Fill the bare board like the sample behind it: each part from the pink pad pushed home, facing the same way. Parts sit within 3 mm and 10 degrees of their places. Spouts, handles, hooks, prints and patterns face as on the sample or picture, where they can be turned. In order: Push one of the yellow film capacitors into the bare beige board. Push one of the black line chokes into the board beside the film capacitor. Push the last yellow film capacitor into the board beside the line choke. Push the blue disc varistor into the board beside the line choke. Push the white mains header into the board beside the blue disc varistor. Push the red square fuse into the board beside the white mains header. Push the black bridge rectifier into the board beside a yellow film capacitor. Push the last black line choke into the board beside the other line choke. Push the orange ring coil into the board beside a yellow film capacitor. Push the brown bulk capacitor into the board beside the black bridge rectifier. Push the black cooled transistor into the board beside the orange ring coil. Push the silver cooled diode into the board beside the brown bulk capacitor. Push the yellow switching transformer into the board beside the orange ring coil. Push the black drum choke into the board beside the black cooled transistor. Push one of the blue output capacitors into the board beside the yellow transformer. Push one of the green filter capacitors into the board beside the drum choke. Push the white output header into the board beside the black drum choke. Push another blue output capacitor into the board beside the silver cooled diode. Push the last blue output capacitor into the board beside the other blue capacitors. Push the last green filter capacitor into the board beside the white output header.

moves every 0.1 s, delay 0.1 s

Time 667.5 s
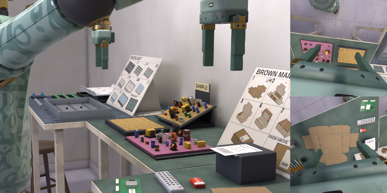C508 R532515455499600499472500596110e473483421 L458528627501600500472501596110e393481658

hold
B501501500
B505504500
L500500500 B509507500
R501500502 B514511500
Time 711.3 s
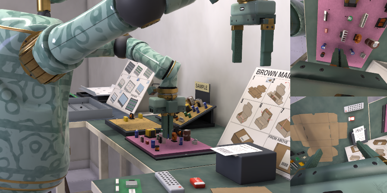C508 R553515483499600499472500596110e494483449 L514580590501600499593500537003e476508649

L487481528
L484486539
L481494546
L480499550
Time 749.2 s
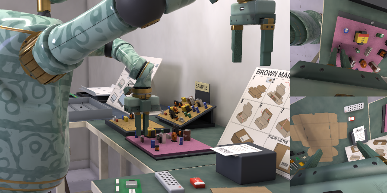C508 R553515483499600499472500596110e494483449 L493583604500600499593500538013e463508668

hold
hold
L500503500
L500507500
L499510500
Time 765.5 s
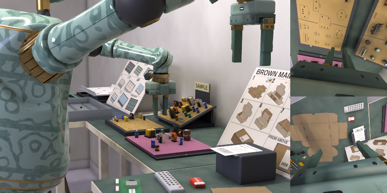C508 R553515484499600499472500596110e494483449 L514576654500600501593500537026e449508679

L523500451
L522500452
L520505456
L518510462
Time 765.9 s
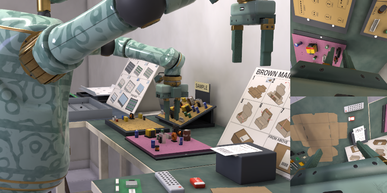C508 R553515483499600499472501596110e494483449 L522577636501600500593499537026e460507671

L512511473
L507509485
L502505494499499499500
hold
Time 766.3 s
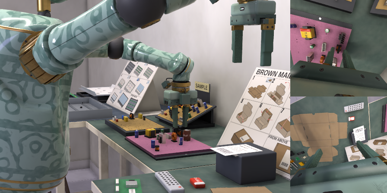C508 R553515483499600499472500596110e494483449 L528581624500600500593500537026e468510662

hold
hold
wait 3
L500500501
hold
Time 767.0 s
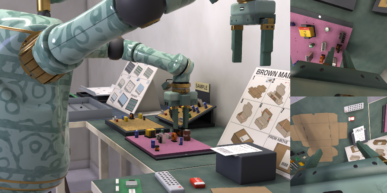C508 R553515483499600499472500596110e494483449 L528581623501600499593499538026e468510662

hold
L499499500
hold
L499502500
L500509499500501500500
L500513499
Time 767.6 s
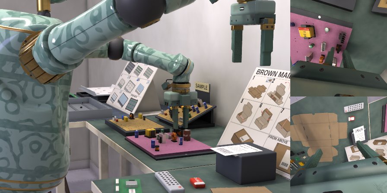C508 R553515483499600499472500596110e494483449 L528582623501600499593499538026e468511662

L500514500
L499512500
L499508500
L500503500
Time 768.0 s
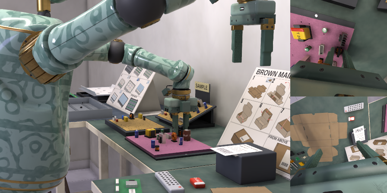C508 R553515483499600499472500596110e494483449 L528587623501600499593500537026e468514662

hold
hold
L499500500500500500473
hold
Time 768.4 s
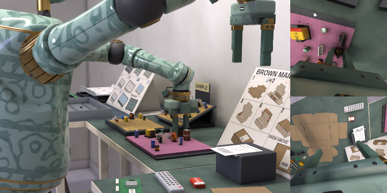C508 R553515483499600499472500596110e494483449 L528588623501600499593499537025e468515662

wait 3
L500498500
L499496500
L499493500
L499491500
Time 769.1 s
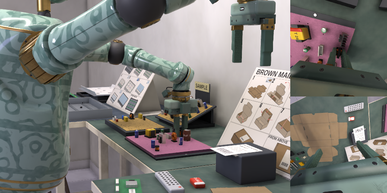C508 R553515484499600499472500596110e494483449 L528588623501600499593500537016e468514662

hold
hold
L499488500
L499485500
L500483500
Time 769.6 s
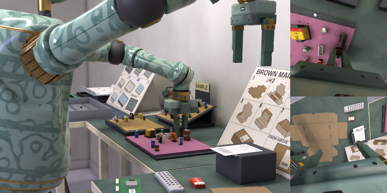C508 R554515484499600499472500596110e494483449 L528588623501600499593500537016e468514662

L500482500
L500481500
hold
hold
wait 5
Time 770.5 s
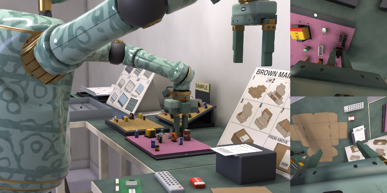C508 R554515484499600499472500596110e494483449 L528588623500600498593500537016e468514662

hold
L499481500
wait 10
L500481500
hold
hold
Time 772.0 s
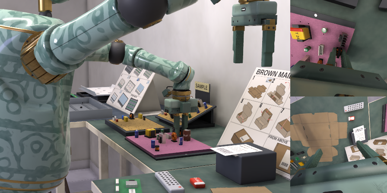C508 R554515484499600499472500596110e494483449 L528588623500600499593500537016e468514662

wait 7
L499481500
hold
hold
hold
hold
L500481500
hold
hold
hold
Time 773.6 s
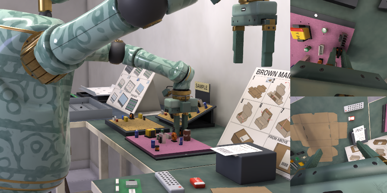C508 R554516484499600499472500596110e494483449 L528587623500600498593500537016e468514662

hold
hold
hold
hold
L500481500
hold
hold
hold
hold
hold
L500481500
hold
hold
hold
hold
L500481500
hold
hold
hold
hold
L500481500
hold
hold
hold
hold
L500480500
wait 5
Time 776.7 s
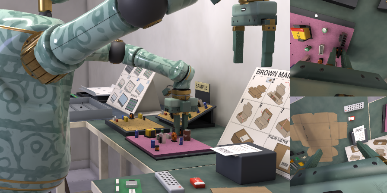C508 R554516484499600499472500596110e494483449 L528587623500600498593501537016e468514662

hold
hold
hold
L500501500
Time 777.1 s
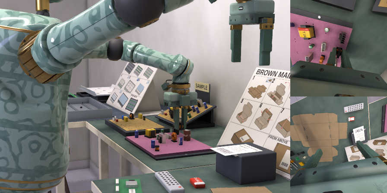C508 R553515483499600499472500596110e494483449 L528582623501600499593499537016e468511662

hold
hold
hold
hold
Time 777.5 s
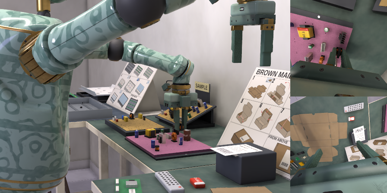C508 R553515483499600499472500596110e494483449 L528582623501600499593500537016e468511662

L500498500
hold
hold
hold
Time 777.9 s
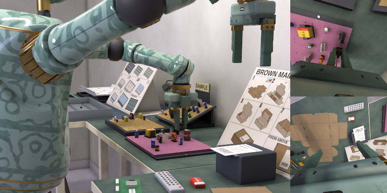C508 R553515483499600499472500596110e494483449 L528582623501600499593500537016e468511662

hold
hold
hold
hold
L499498500
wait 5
L499494501
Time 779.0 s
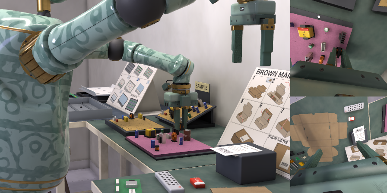C508 R553515484499600499472500596110e494483449 L528582623501600499593500537016e468511662

L497488504
L491482513
L484482522
L478487533e475489526
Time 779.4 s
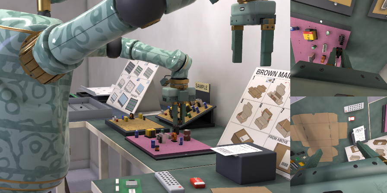C508 R553515483499600499472500596110e494483449 L525576628501600499593499537016e464508667

L473495541
L470499546
L469500546
L470499545
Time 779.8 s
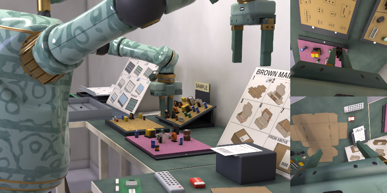C508 R553515484499600499472500596110e494483450 L513575647502600499593499537016e449507680

L470499546
L470500546
L470501546
L470502546
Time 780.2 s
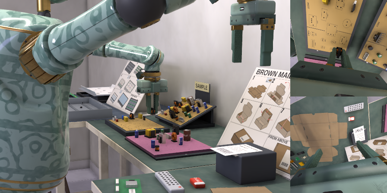C508 R553515484499600499472500596110e494483449 L501575666502600499593499537016e432508688

L470505545
L472512541
L476518537e474505505
L482518528e482503503
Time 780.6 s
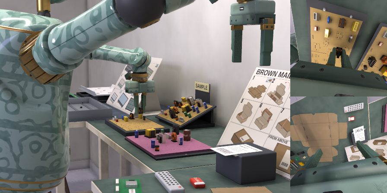C508 R553515484499600499472500596110e494483449 L489580684501600499593499537016e418511692

L489513518
L494506508
hold
hold
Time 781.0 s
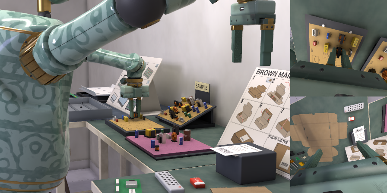C508 R553515484499600499472500596110e494484450 L486583689501600500593499537016e415512692

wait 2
L500501499
L500503499
L500504500
L500505500
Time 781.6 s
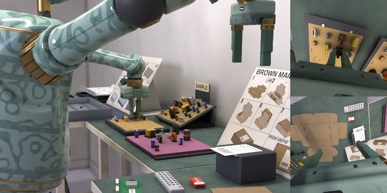C508 R553515484499600499472500596110e494484450 L486585689501600500593499537016e415512692

L500505500
L499506500
L499507500
L499507500
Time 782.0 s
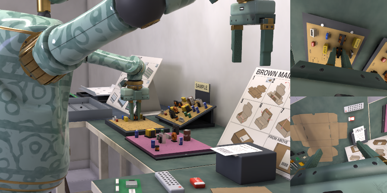C508 R553515483499600499472500596110e494484450 L486586689502600500593498537016e416513692

L499506500
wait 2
L499509500
L499511500
L499507500
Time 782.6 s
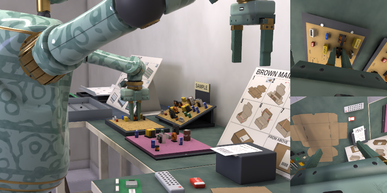C508 R553515483499600499472500596110e494484450 L486586689502600500593499537016e416513692

L499502500
L499501500
L499500500500500500510
L500500500500500500506
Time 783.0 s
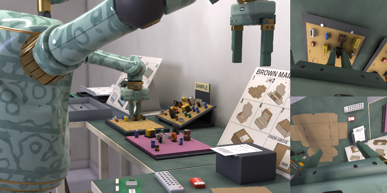C508 R553515483499600499472500596110e494484450 L486586689501600500593499537016e416513692

L500500500
hold
hold
L501496497
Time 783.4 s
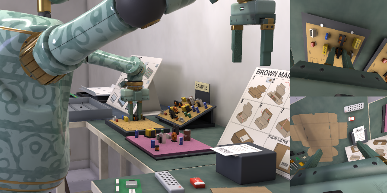C508 R553515483499600499472500596110e494484450 L486587689501600500593499537022e416513692

L503493491
L508488480
L513483469
L517481459
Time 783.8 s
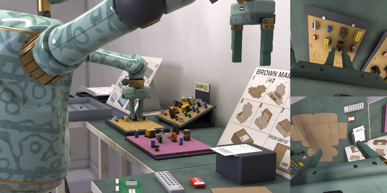C508 R553515484499600499472500596110e494484450 L489583683501600500593499537022e417512692

L520482452
L521487450
L521492450e534490489
L521496449
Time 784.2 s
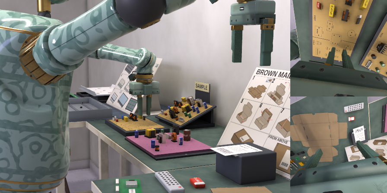C508 R553515484499600499472501596110e494483450 L498577660501600500593499537022e432508688

L520498449
L520500450
L521500450
L522500450
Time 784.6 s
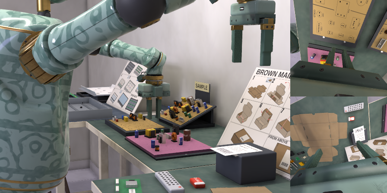C508 R553515484499600499472501596110e494483450 L507576639500600499593500537022e449506680

L521499449500499499500
L521501448
L521503450
L518505456
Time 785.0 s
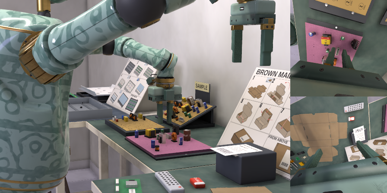C508 R553515483499600499472501596110e494483450 L515577620501600499592500538022e461506670

L515506463
L510505475
L506503486
L502502495
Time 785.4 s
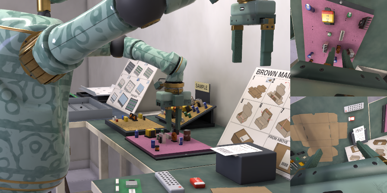C508 R553515483499600499472500596110e494483450 L521579606501600499592500538022e471508657

hold
hold
hold
L499506500500501500500
L500513500
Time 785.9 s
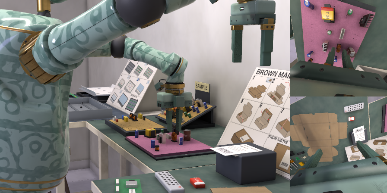C508 R553515483499600499472500596110e494483449 L521580605501600499592500538022e471508657

L500517500500501500500e502507497
L499515500
L499510499
L499507500
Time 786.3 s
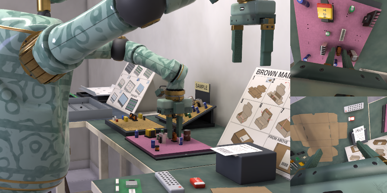C508 R553515483499600499472500596110e494483449 L521586605501600499593500537022e472511656

hold
hold
L500499500
L500499500500500500478
